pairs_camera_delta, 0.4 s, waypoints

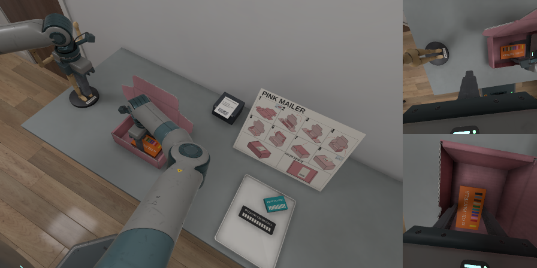R -238 43 1017, -10 54 84, 51 -70 51, 71. L -440 -163 885, -10 54 84, 85 48 -20, 0. Base. Camera 918, 10 -54 -84

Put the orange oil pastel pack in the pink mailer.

R: position x=+1 y=+0 z=+0 rotation rx=+0.1 ry=+0.0 rz=+0.0 grip=-10 | L: position x=+0 y=+0 z=+0 grip=+1 | base forward=+0 left=+0 turn_left=+0.0
